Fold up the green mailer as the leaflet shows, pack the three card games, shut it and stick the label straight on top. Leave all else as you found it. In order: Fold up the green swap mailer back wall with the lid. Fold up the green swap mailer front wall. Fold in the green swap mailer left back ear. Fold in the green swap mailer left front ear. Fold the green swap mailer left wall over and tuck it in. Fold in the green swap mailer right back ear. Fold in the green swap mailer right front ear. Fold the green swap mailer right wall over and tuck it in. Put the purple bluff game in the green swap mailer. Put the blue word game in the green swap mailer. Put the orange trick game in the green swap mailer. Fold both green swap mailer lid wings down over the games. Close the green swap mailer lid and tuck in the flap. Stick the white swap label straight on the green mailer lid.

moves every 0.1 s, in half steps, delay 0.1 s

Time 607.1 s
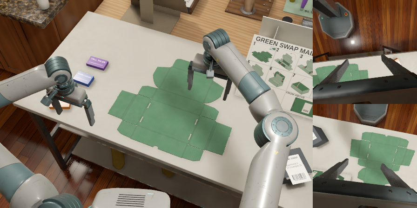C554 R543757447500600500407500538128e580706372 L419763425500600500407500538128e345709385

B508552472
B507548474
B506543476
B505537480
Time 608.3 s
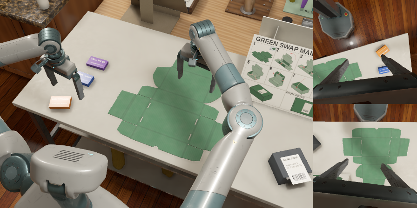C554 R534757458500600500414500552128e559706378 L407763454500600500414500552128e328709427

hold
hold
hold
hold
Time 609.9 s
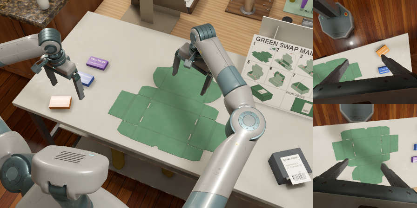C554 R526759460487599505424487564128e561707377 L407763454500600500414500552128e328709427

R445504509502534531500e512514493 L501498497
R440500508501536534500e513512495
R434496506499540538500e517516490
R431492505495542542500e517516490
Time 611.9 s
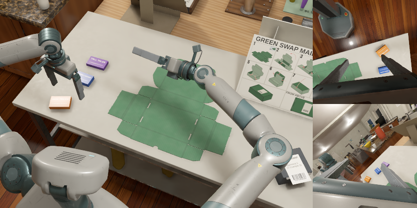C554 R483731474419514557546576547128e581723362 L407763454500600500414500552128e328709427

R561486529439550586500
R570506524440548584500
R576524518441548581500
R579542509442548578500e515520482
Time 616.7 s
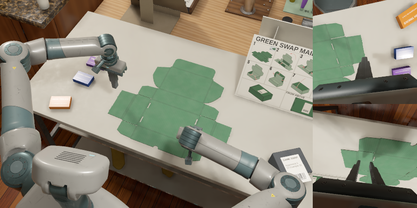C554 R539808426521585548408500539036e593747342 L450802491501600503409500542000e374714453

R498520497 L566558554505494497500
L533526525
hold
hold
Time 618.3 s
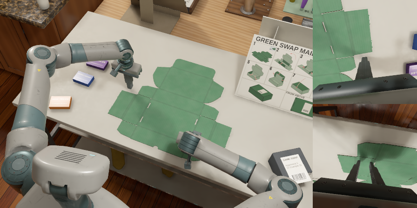C554 R539816425521585548408500539036e592752341 L463817502503600506408500539000e391723456

R494508490 L494508485
R490502478 L489500474
R483502459e505504493 L483498459
R477502444 L479498445
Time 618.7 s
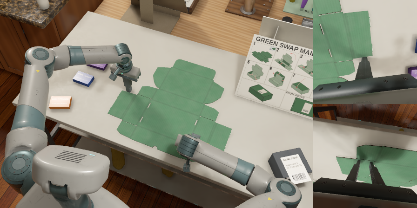C554 R538818424521585549408500539036e592754341 L461820498503600506408500539000e389724456

R474502436 L474498436e464490493
R473502435 L473496435
R475502434 L473496435
R474498436 L475496438
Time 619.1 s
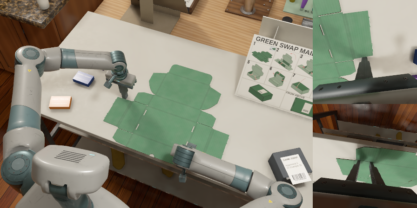C554 R534819414521585549408500539036e593755338 L457820489503600507408500539000e381722454

R480486458 L484482461
R483472482 L496466489497498499500
R452466498505500497500e474496550 L504452514489484493500
R412470500511500496500e442516583 L506448526476466486500e499492498
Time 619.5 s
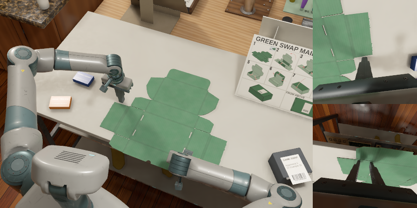C554 R529816406521585549408500539036e593757337 L454817482503600506408501538000e375721453

R383480499515498494500e409538602 L508456533462450478500e497506499
R373488498517500493500e393552602 L511468535454438473500e500520500
R373496498517500493500e380548600 L514482536452432470500
R376502498517500493500e374518606 L518488536452430470500
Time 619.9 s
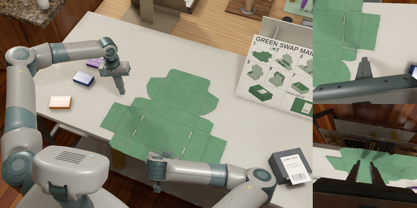C554 R509813406524579557408500539036e579762354 L456810488518597485402519504000e374721453

R387516497517500493500e376484605 L518492536451432468500
R404528498517500493500e385470593 L520492535450432469500
R440534496e424480556 L521494536450430469500
R475530496e466494522 L523496535452430470500
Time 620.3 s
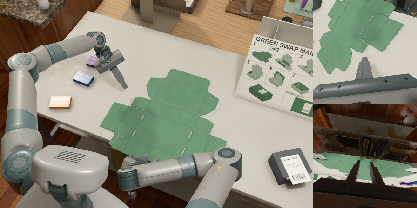C554 R489816406528571565408501539036e556763373 L459809495546584470416530455000e373730453

R498522497 L525498534452430470500
R502518499 L525500531451430468500e479576484
R502514499 L528508528451430468500e468592473
L528516521452432470500e460604463
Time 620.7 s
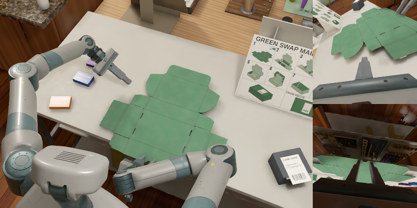C554 R487820406528570565408500539036e551762376 L464809502573563474451522416000e371740451

L532528507456438472500e462604459
L534534494464450477500e468590456
L524526490478468485500
L512512493
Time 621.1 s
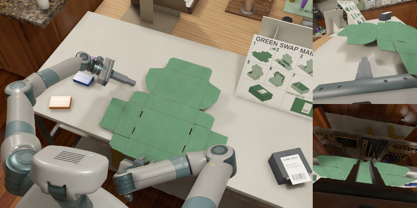C554 R487820406528570565408500539036e551763376 L469815503589545489487502401000e363758444

hold
hold
hold
hold
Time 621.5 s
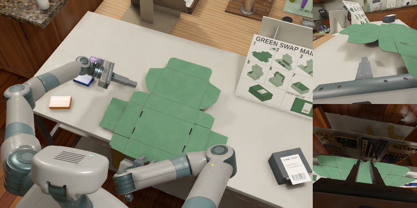C554 R487820406528571565408500539036e551763376 L470815503590543491490500400000e362761442

hold
hold
L502496496
hold
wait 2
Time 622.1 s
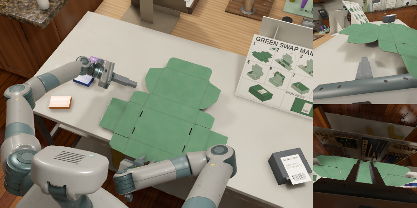C554 R487820406528571565408500539036e551763376 L470815502590543491490500400000e362761442

L529500486e516518500
L559502475501500497500e528528500
L589502462499510491500e558542503
L600498460499518482500
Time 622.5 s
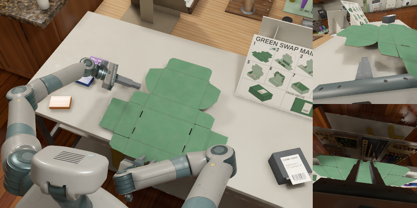C554 R487820406528570565408500539036e551763376 L477816500590542491490500401000e364763442

L606496456496522477500e606564503
R502500499 L601494459496520477500
R502486499 L571494470497512483500
R501468502502500499533e500462516
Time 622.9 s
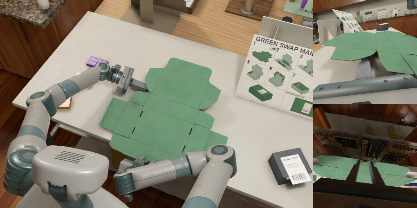C554 R487820406528571565408500539036e551763376 L495816493593530478477500403000e380773442

R505450527511500496500e487424533
R506440554524500490540e478412541
R512452581538500485533e473436532
R519470596546500480534e469468523
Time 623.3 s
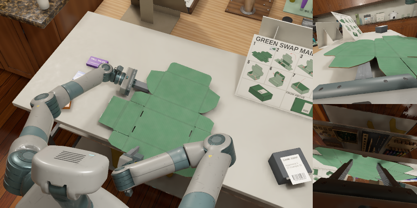C554 R488812413530563571408500539102e548752381 L497816492593528477476500403000e383775442

R521484603552500479500e466490517
R522496601552498479500e462502515
R519526584539498484500e468526505
R513554562524498490500e491564484
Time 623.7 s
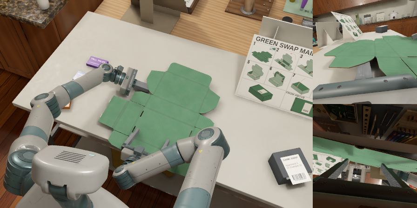C554 R491809430537537585408500539127e542749385 L497816492593528477476500403000e383775442

R509560534511500496500e511580471 L501498497501502497500
R507550512e518576467 L501494495499506494500e530514496
R504534500e514548476 L498476489496512486500
Re510528485 L493456483501520481500
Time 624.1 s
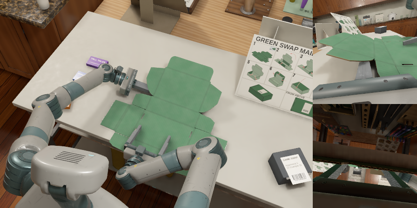C554 R493817439538523589408500539127e541760382 L497815491593525475474500403000e385776442

L487444473525532471500
L483438466555540463500
L484448461567542463500
L484460461565540469500
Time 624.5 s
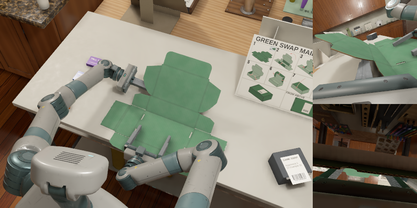C554 R493817439538522590408500539127e541762380 L495806487590515460457526413000e391776442

L485470462558538473500
R500524493 L484476461559540475500
L480480449574554475500
L472488436587568479500
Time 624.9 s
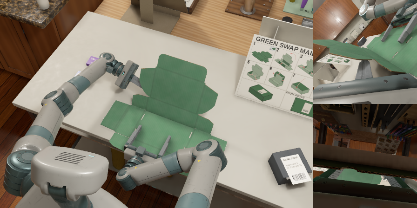C554 R493817439538521590408500539127e541762380 L492800480581518445447563443000e395773444

L470500429587568491500
L471512431577554506500e456460512
L475522434562526522500
L480526438549502532500
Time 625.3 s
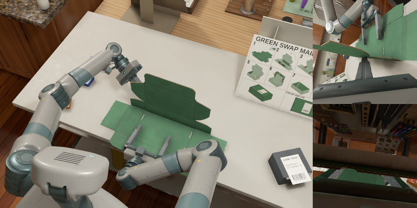C554 R493817439538521590408500539127e541762380 L487800469559548435440580505000e394766448

L486530441542488531500
L491532445537482527500
L495536447532484523500
L498538450528488521500
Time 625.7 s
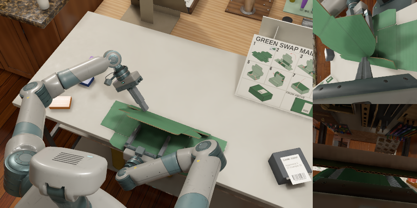C554 R492817439538521590408500539127e541762380 L483806458551574456425563520000e377762447

L502538455523492516500
L504542459517496513500
R503524494490500503500 L505544465508498509500
L505542469500500507500
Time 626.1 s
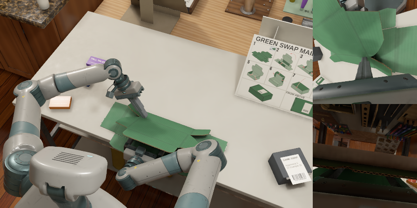C554 R492817439538522590408500539127e541762380 L482810454545585472419552526000e372759446

L506542471
R503524494 L507542473496502505500
L507540473
hold
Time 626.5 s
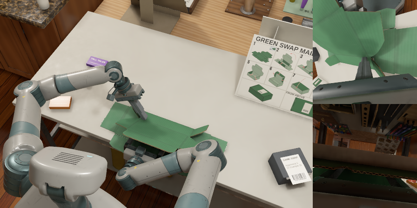C554 R493817439538521590408500539127e542762380 L482811453544586473418550526000e372760446

hold
L510518482496500500500
hold
hold
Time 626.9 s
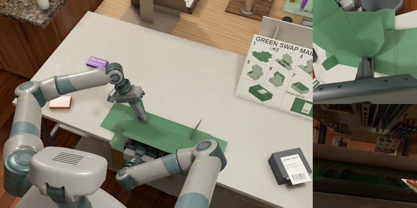C554 R493817439538521590408500539127e542762380 L482814452542587473417548527000e373760446

L515496494485504495500
L519476505474508492500
L523462519464512486500
L526458536461512481500
